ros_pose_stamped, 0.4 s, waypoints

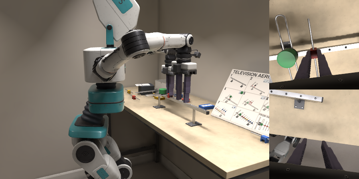R 400 -299 180, 0 0 -100, 35 -94 0, 46. L 417 57 123, 0 1 -100, 35 -94 0, 19. Base. Camera 122 -1351 452, 6 98 -21, 100 -6 -1
right_pose: {position: {x: 0.4002, y: -0.2994, z: 0.1795}, orientation: {x: -0.984, y: -0.178, z: 0.001, w: 0.001}}
right_gripper: {position: 0.0458}
left_pose: {position: {x: 0.4169, y: 0.0568, z: 0.1226}, orientation: {x: -0.984, y: -0.176, z: -0.002, w: 0.002}}
left_gripper: {position: 0.0188}
base: {forward: 0.0000, left: 0.0000, turn_left: 0.000}

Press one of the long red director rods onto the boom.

right_pose: {position: {x: 0.4001, y: -0.2995, z: 0.1795}, orientation: {x: -0.984, y: -0.178, z: 0.001, w: 0.001}}
left_pose: {position: {x: 0.4169, y: 0.0573, z: 0.1122}, orientation: {x: -0.984, y: -0.176, z: -0.002, w: 0.002}}
left_gripper: {position: 0.0002}
